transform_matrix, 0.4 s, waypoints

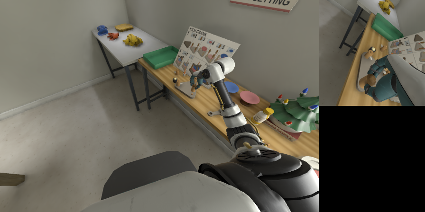R 503 -388 146, 0 -1 -100, 99 15 0, 22, tips 17 31 123, 23 68 125, 6 67 124, -10 43 56, -22 42 51. Base. Camera 64 -26 615, 59 -16 -79, -27 -96 0
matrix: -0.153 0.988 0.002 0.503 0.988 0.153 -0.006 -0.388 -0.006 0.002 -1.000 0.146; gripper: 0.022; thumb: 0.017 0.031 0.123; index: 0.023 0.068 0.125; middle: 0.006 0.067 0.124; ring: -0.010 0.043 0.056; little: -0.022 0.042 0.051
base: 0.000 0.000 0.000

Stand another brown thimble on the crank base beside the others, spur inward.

matrix: -0.190 0.982 0.008 0.540 0.982 0.190 -0.010 -0.420 -0.012 0.006 -1.000 0.088; gripper: 0.007; thumb: 0.018 0.049 0.117; index: 0.022 0.059 0.123; middle: 0.006 0.059 0.122; little: -0.021 0.041 0.051
